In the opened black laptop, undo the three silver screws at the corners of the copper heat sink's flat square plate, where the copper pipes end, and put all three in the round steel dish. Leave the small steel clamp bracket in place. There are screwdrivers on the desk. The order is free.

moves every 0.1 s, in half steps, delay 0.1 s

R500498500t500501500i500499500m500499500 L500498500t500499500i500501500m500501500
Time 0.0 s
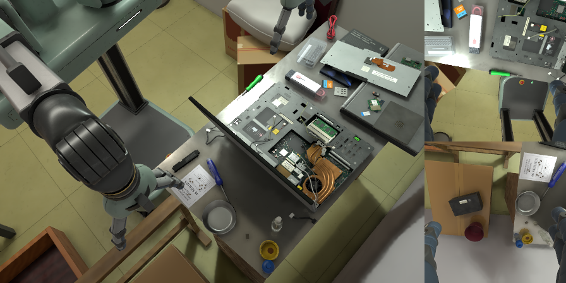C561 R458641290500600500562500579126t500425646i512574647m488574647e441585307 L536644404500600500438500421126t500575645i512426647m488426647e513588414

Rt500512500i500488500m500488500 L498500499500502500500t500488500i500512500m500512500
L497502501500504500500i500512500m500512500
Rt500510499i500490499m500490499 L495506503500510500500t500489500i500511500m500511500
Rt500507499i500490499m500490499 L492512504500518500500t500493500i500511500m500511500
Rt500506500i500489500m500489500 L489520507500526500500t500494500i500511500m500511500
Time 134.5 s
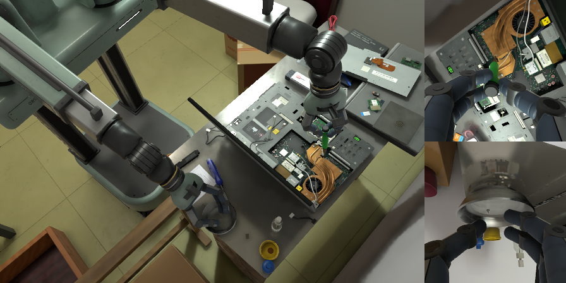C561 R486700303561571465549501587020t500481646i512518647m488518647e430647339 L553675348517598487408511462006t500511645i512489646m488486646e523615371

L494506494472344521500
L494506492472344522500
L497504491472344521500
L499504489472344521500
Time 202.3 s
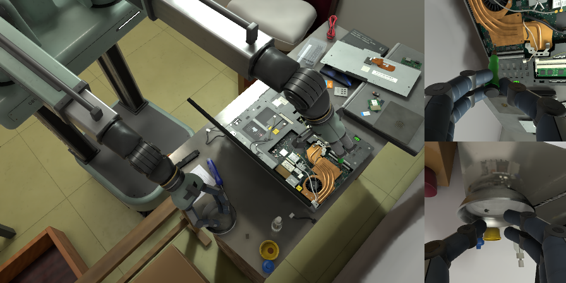C561 R486700303561571465549501587020t500481646i512518647m488518647e430647339 L561676338547588493471523593006t500511645i512489646m488486647e513621361

L506500508528634478500
L508500509529638476500
L511500506529640476500
L511500504527640475500
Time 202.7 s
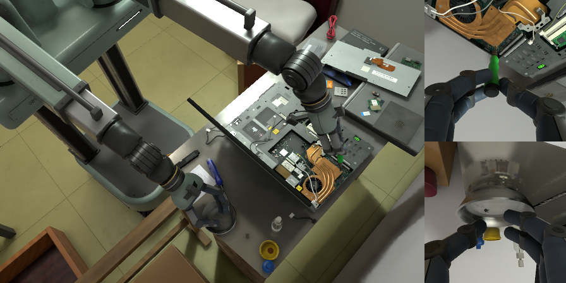C561 R486700303561571465549501587020t500481646i512518647m488518647e430647339 L561676339544585472543508590006t500511645i512489646m488486647e516622373

L512498502527640475500
L511498499526640477500
L510498495526634479500
L508498496518596485500
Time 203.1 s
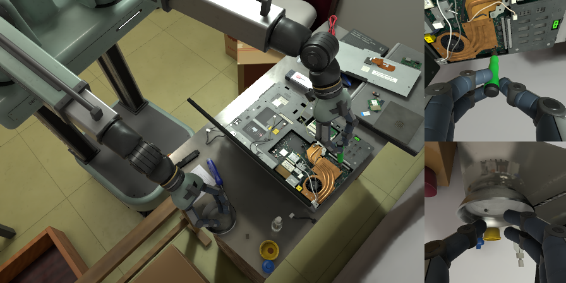C561 R486700303561571465549501587020t500481646i512518647m488518647e430647339 L562675339525587457594488532006t500511645i512489646m488486647e528620379

L504500495509554490500
L501500498
hold
hold
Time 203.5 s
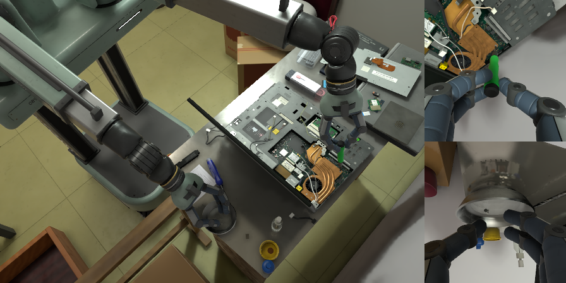C561 R486700303561571465549501587020t500481646i512518647m488518647e430647339 L563675339516589456598482500006t500511645i512489646m488486647e532620379

hold
L501504498
L501506496497494501500
L499508497489456507500
L494508498481412515500
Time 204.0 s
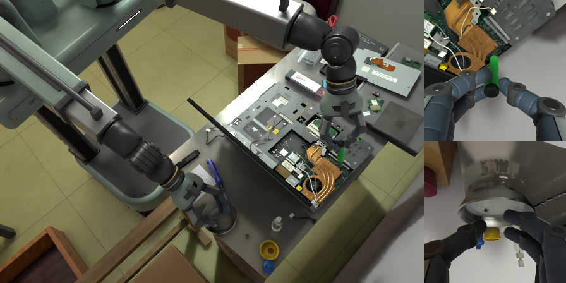C561 R486700304561571465549501587020t500481646i512518647m488518647e430647339 L563675339518588456598483505006t500511645i512489646m488487646e531620379

L492508499472376521500
L490508497470362522500
L491508495470356522500
L492508493470356522500
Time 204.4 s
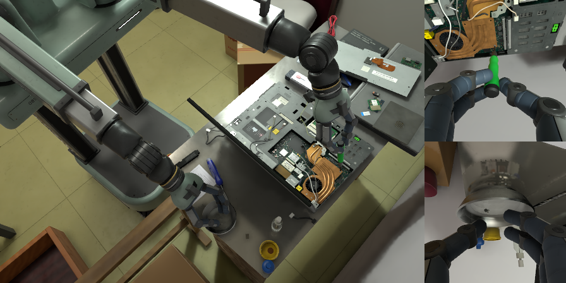C561 R486700304561571465549501587020t500481646i512518647m488518647e430647339 L562676340537585464571499571006t500511645i512489645m488486646e519622376

L492506491468354521500
L495506490468354521500
L497506489470354522500
L501504490472362521500
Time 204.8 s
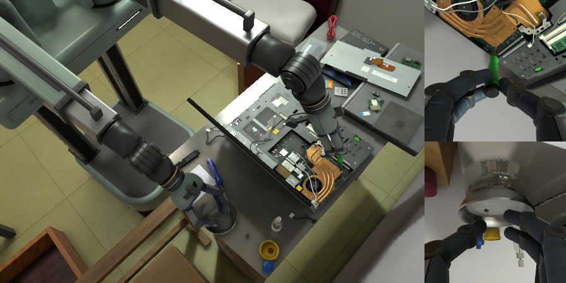C561 R486700304561571465549501587020t500481646i512518647m488518647e430647339 L561676339548587485496519598006t500511645i512489645m488487646e513621364

L502504492481398515500
L503506497489442507500
hold
hold
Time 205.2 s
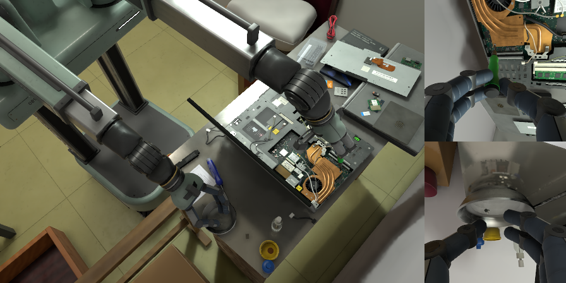C561 R486700303561571465549501587020t500481646i512518647m488518647e430647339 L561676338546589498454526585006t500511645i512489645m488486646e515620357

hold
hold
L504502501503504499500
L503498503503514499500
L503498503510544495500
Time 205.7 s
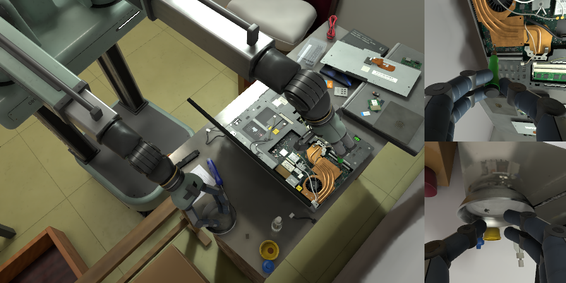C561 R486700303561571465549501587020t500481646i512518647m488518647e430647339 L560676338546589498455525586006t500511645i512489645m488486646e515620357

L504498506516576488500
L504500508522604484500
L506500508525618481500
L508500509526624479500
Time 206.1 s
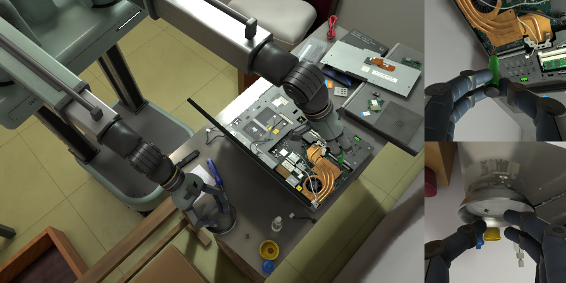C561 R486700303561571465549501587020t500481646i512518647m488518647e430647339 L561676339546587485496519598006t500511645i512489646m488487646e514621366

L506498506524620478500
L507498504516588484500
L504498501509550490500
Lt500487494i500506499
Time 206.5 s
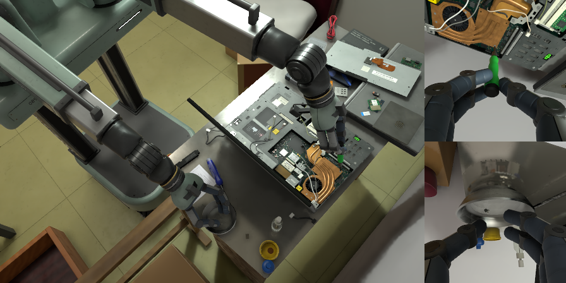C561 R486700303561571465549501587020t500481646i512518647m488518647e430647339 L562676339541586468555505584006t500511645i512489646m488487646e517621374

Lt500489495i500504499m500512494
hold
hold
L502500501506534494500
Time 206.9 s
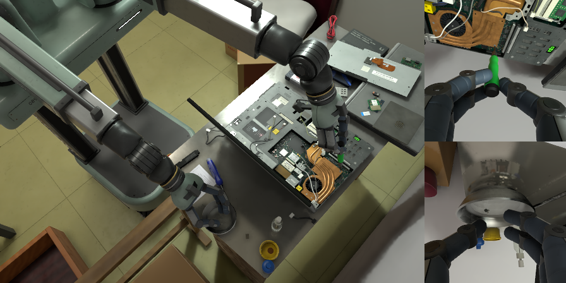C561 R486700303561571465549501587020t500481646i512518647m488518647e430647339 L562675339540586468559503581007t500511645i512488646m488486646e518621374

L504498499514568490500
L508498501518596485500
L508498501520604483500t500487494i500506499m500514494
L507498498521608481500
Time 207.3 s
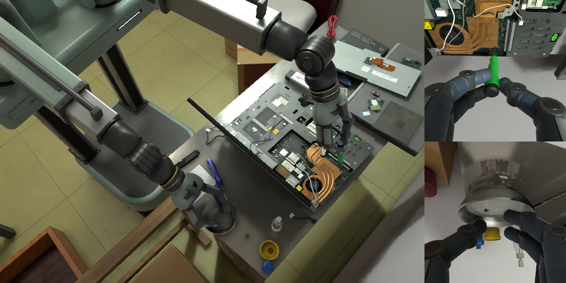C561 R486700303561571465549501587020t500481646i512518647m488518647e430647339 L562675339531587461583494555007t500511645i512488646m488486646e524621378

L507498498520602483500t500485493i500508498m500515493
L506502496514574488500m500516493
L503506497506534494500
L498508499492472504500t500485493
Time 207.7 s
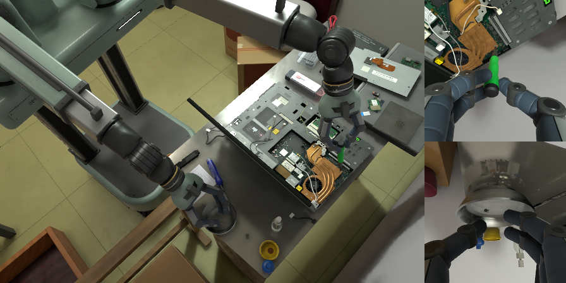C561 R486700303561571465549501587020t500481646i512518647m488518647e430647339 L563675339517589457598484505006t500511645i512488646m488487646e532619378

L496508501481418513500
L492508499475380519500
L490508499472364521500
L491508495470358522500
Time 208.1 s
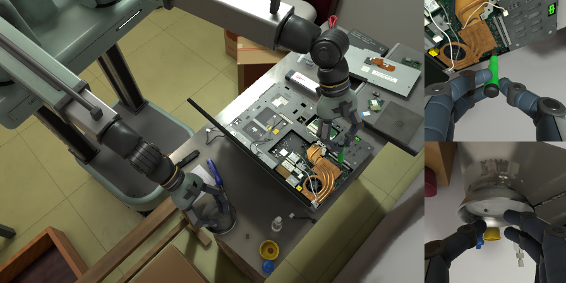C561 R486700304561571465549501587020t500481646i512518647m488518647e430647339 L563676339529587460588492547006t500511645i512489646m488487646e523621377

L491508495470356522500
L494506492470356522500
L494506492470356520500
L497506491470356520500
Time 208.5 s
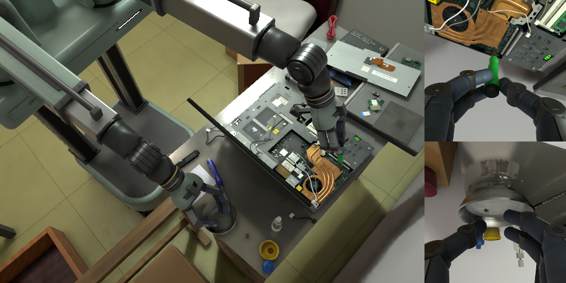C561 R486700304561571465549501587020t500481646i512518647m488518647e430647339 L561676339544587476527512595006t500511645i512489645m488487646e515621368

L499504491473364519500
L500502494481400513500
L501498498492450506500
L501498503504522495500
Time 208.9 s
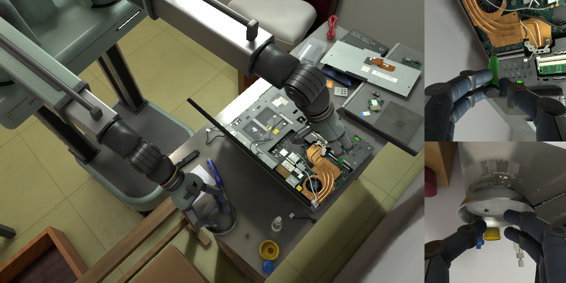C561 R486700303561571465549501587020t500481646i512518647m488518647e430647339 L561676338545589496460524588006t500511645i512489645m488486646e515620357

L503500505515580486500
L505500510523618480500
L505500510528634478500
L508500509529638476500
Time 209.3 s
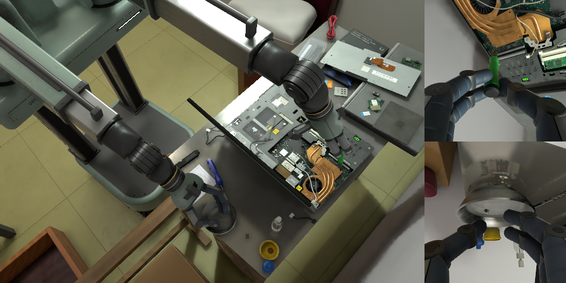C561 R486700303561571465549501587020t500481646i512518647m488518647e430647339 L561676339546587484501518598006t500511645i512489646m488487646e514621367

L509500505529640476500
L510498503527640475500
L512498502527642475500
L511498499527642475500
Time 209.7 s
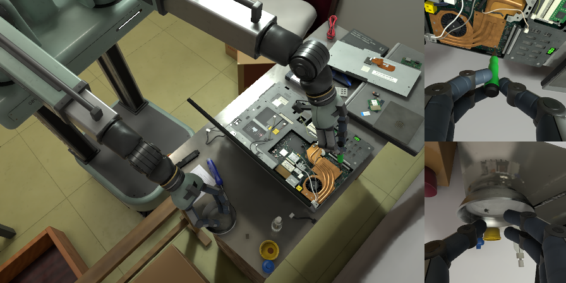C561 R486700303561571465549501587020t500481646i512518647m488518647e430647339 L562676339536586464572499569006t500511645i512488646m488487646e521621377

L509498497526636477500
L508502496518598483500
L504506495509548492500
L499508497494476504500
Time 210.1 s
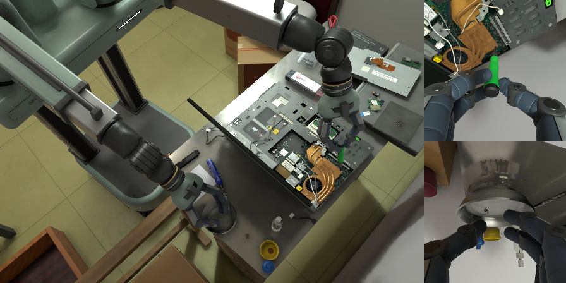C561 R486700303561571465549501587020t500481646i512518647m488518647e430647339 L563675339518588457598483507006t500511645i512488646m488487646e531620378

L496508501483418513500
L492508499475380519500
L490508499472364521500
L491508495472360522500
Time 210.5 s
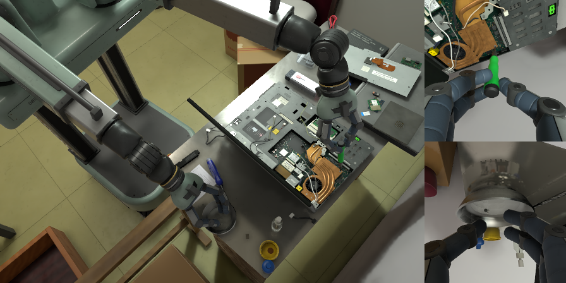C561 R486700304561571465549501587020t500481646i512518647m488518647e430647339 L563676339529587460588492548006t500511645i512489646m488487646e523621377

L492508493470358522500
L492506491470358520500
L495506490470356520500
L497506491472356521500
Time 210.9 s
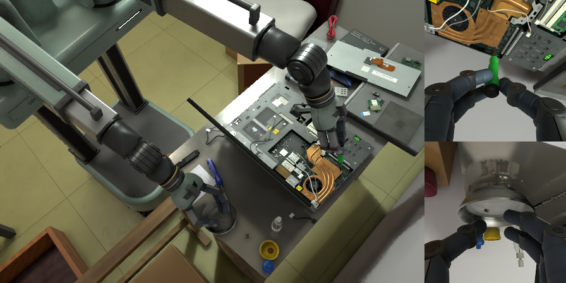C561 R486700304561571465549501587020t500481646i512518647m488518647e430647339 L561676339545586476528512595006t500511645i512489645m488487646e514621368

L499506489472362521500
L501506492481400513500i500506499m500516492
hold
L503506499497478501500
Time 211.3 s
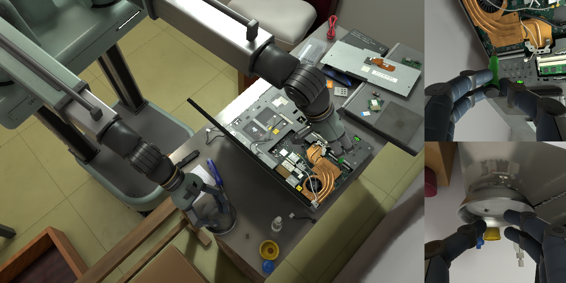C561 R486700303561571465549501587020t500481646i512518647m488518647e430647339 L561676338545589496460525588006t500511645i512489645m488486646e515620357

hold
L502506501500496500500
hold
L502504501
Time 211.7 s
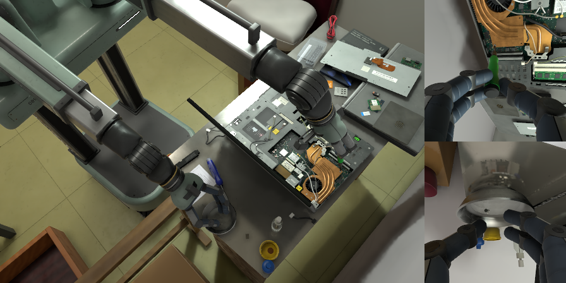C561 R486700303561571465549501587020t500481646i512518647m488518647e430647339 L561676338545589497455525586006t500511645i512489646m488486646e515620357

L502502501
L501500503506522496500
L503500505514564490500
L504500508521604481500
L506500508526628479500
